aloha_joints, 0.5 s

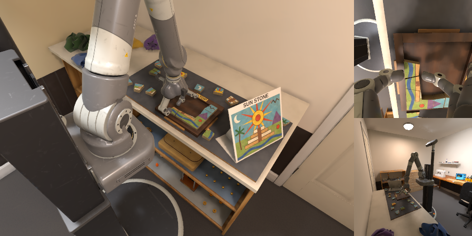R joints -23 24 -5 138 0 19 5, 411 115 852, 5 0 -100, 99 9 5, 37, tips 0 -31 158, 30 123 158, 0 29 161, -30 123 158. Torso joints 763. Base. Camera -64 -411 1570, 46 49 -74, 75 -66 3
[-0.407, 0.413, -0.087, 2.401, -0.001, 0.325, 0.079, 0.24, 0.000, -0.031, 0.158, 0.030, 0.123, 0.158, 0.000, 0.029, 0.161, -0.030, 0.123, 0.158, 0.763, 0.000, 0.000, 0.000]

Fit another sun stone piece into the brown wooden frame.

[-0.670, 0.403, -0.096, 2.242, -0.087, 0.530, 0.258, 0.26, 0.000, -0.032, 0.158, 0.030, 0.124, 0.158, 0.000, 0.030, 0.161, -0.030, 0.125, 0.156, 0.763, 0.000, 0.000, 0.000]
